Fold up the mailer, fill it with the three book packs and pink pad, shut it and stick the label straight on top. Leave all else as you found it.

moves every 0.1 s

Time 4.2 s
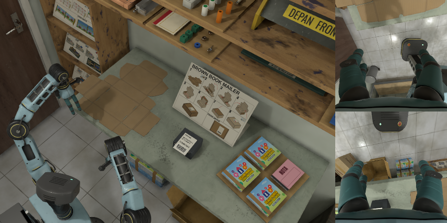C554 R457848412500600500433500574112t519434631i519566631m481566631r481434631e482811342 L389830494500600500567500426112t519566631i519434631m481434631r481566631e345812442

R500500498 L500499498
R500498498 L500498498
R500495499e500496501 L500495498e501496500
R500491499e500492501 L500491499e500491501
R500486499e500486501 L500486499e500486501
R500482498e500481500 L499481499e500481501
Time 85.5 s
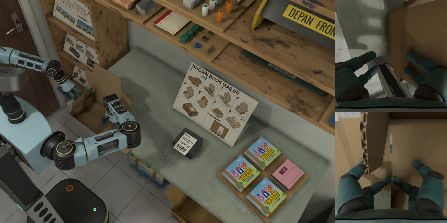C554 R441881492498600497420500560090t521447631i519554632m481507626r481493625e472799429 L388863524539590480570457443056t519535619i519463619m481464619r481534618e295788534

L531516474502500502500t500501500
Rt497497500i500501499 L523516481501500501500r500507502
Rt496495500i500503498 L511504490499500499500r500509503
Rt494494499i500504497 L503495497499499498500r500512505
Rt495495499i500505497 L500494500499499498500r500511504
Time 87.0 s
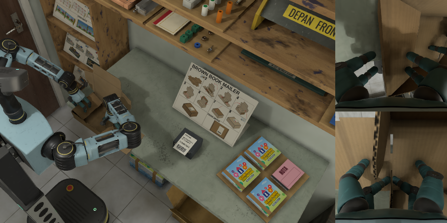C554 R441881492498600497419500559094t523448631i519559632m481507626r481493625e472799429 L396872517523597493576477440057t519536619i519463619m481464619r481539620e316786538

L499502500501500502500t500494495i500507494m500507494
L498511501506499509500t500488490i500512490m500511490r500499500
L496522503511498517500i500511491m500510491
L496529503509498519500t500499499i500509494m500509494
L497530504503499516500t500504504i500510498m500510498
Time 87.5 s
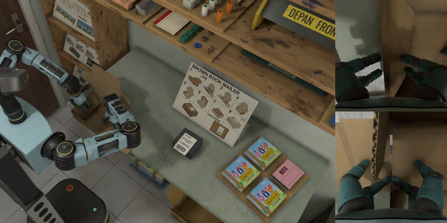C554 R441881492498600496420501560094t521448632i519558632m481507626r481493625e472799429 L395877518509600501579493440034t519526610i519475610m481475610r481538620e325787538

L497523503498500510500t500496498i500504499m500504499r500492498
L498513502498500505500i500501500
Lr500493498
Lt500494498i500501498m500501498r500491495
Lt500494498i500503497m500503497r500491494
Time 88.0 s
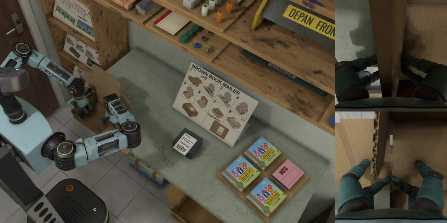C554 R441881492498600496420501560094t521448632i519558632m481507626r481493625e472799429 L394883519500600500580500440027t519523609i519480609m481480609r481529617e330790537

Lt500494498i500504497m500504497r500492494
Lt500495498i500504498m500504498r500494495
Lt500494497i500504498m500504498r500495496
Lt500492497i500506498m500506498r500495495
Lt500492497i500506498m500506498r500495496
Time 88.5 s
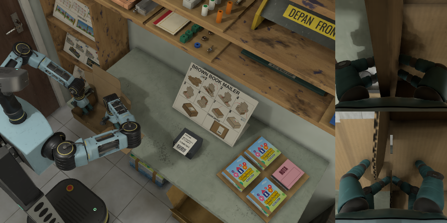C554 R441881492498600496420501560094t521448632i519558632m481507626r481493625e472799429 L394883519500600500580500440018t519518608i519484606m481484606r481520610e331790537

Lt500492497i500507498m500506498
Lt500492496i500507497m500507497r500496498
Lt500491496i500508496m500507497
Lt500491496i500508496m500508496r500497498
Li500508496m500508496r500496496
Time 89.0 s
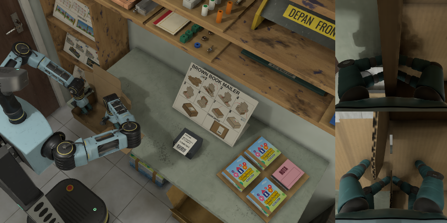C554 R441881492498600496420501560093t521448632i519558632m481507626r481493625e472799429 L394883519500600500580500440006t519511607i519489605m481489605r481515606e330790537

Lt500493497i500509495m500509496r500495496
Li500509495m500509495
Lt500493496i500510494m500509494r500497498
L502499498t500492495i500510493m500510493r500497498
hold
Li500511492r500496498
Li500511491m500511492r500496497
hold
Lt500491494i500512490m500512491r500495497
L502502498
L502506498t500490493i500513489m500512490r500494496
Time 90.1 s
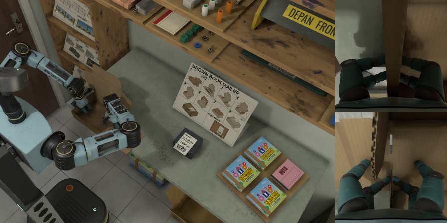C554 R441881492498600496420501560093t521448632i519558632m481507626r481493625e472799429 L393883519501600500580499439003t519510607i519491606m481491606r481511604e330790537

L502509498
L502512498i500514489m500513489r500493495
L502512498t500490493i500513491m500512491
hold
hold
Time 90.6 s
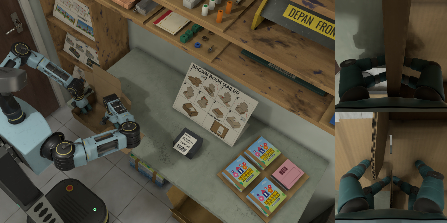C554 R441881492498600497420501560093t521448632i519558632m481507626r481493625e472799429 L393884519501600500580499439002t519510606i519491604m481491604r481511602e330790537

Rt498502499i500497499m500504501r500497501 Lt500492495i500510493m500510494r500495497
Rt498509496i500490499m500537504r500464504 Lt500497498i500504498m500504498r500498499
Rt498510495i500489499 Lt500501500i500499500m500499500r500501500
Rt499515488i500487499 Lt500503501i500497501m500497501r500503501
Rt500516484i500487490r500482501 Lt500505500i500496501m500496501r500504500
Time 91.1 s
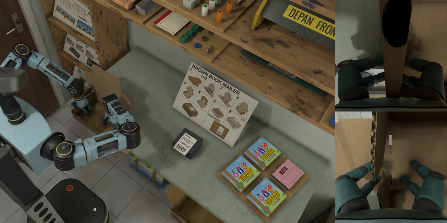C554 R441881492498600498420500560067t518462622i519546630m481531629r481466629e472799429 L394885519501600500580499440007t519512606i519488604m481489604r481513603e330791537

Rt500511488i500484485 Lt500504500
Ri500484484m500511502 Lt500502500
Rt500501500i500496501m500501497r500502497 Lr500498499
Rt500509497i500488501m500485491r500518491 Lt500501500i500498501m500498501r500499501
Rt500515493i500478496m500472484r500531484 Lt500502501i500497503m500497503r500501503
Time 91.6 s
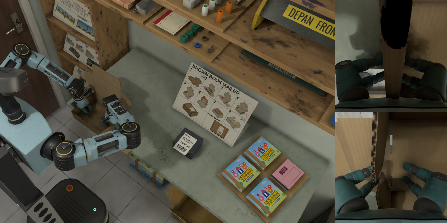C554 R441882492498600498420500560035t519476612i519527620m481527624r481472624e472799428 L394885519502600499580498440014t519516607i519485605m481486605r481514603e330791537

Rt500515492i500474490m500470484r500531484 Lt500503502i500496504m500496504r500503505
Rt500493502i500506494m500509493r500492493 Lm500496503r500504504
Ri500515497m500517497r500482496 Lm500497502r500503503
Rt500489504 Lt500501501i500498501
Ri500507499m500507498r500493498 Lm500499501
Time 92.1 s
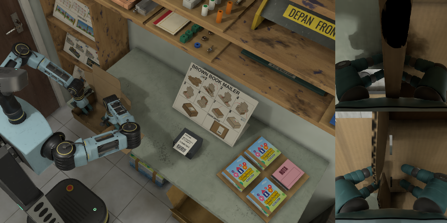C554 R441882492498600497420500559038t519473612i519527613m481527613r481472613e472800429 L394885519502600499580498440021t519519609i519482609m481481608r481518608e330791537

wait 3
L501508499
hold
hold
R500497498 L500509499
R499494496501501499500
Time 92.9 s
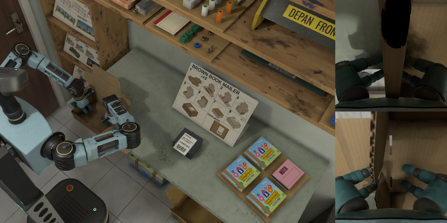C554 R440882492498600497420500559040t519472612i519528613m481528613r481472613e472799429 L394885519502600499580498440022t519519609i519481609m481481609r481518609e330791537

R497490494502501499500
R497487493503501498500 L500508499
R497475494e505485493 L500505499
R498463496e505478494 L500501499
R500456495500497500500e505476493 L500497499
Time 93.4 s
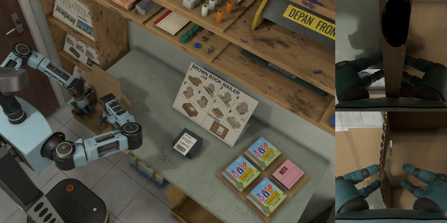C554 R439874490500600501420500560040t519472612i519528613m481528613r481472613e474795426 L394885519502600499580498440022t519519609i519481609m481481609r481518609e330791537

R501457493499493500500e506479489 L500494499
R504467486499485500500 L500491499
R507479479499477500500 L500488498
R510489474499471500500 L499487498
R511494473499469500500 L499488499e499491500
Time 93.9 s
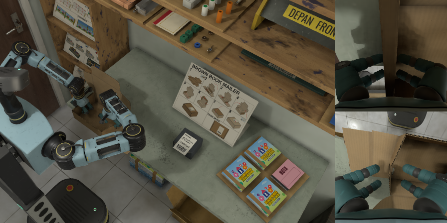C554 R442861484500600501409500541040t519472612i519528613m481528613r481472613e477788418 L394881519501600500580499440022t519519609i519481609m481481609r481518609e329789537

R508496480499476500500 L499492500
L499496500
hold
R500500499500499500500
hold
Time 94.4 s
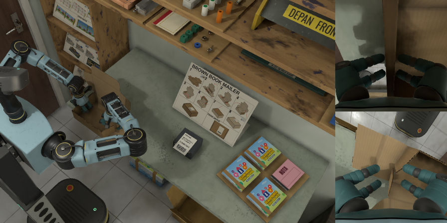C554 R444861479500600500402500521040t519472612i519528613m481528613r481472613e478787413 L394879519500600500580500440022t519519609i519481609m481481609r481518609e329787537

hold
hold
hold
R499500498 L498500500
hold
hold
